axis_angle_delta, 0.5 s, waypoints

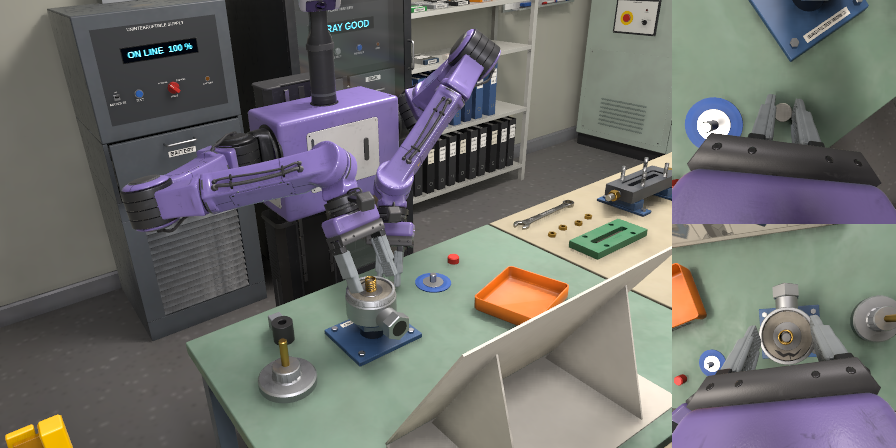R 521 -201 129, 48 5 -87, 10 -99 0, 70. L 406 -84 22, 38 -37 -85, -70 -71 0, 25. Camera 1247 -690 666, -78 45 -44, 53 85 -7

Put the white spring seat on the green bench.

right position: 0.0 0.0 -0.3; gripper: 3.0
left position: 0.0 0.0 0.0; gripper: 5.2
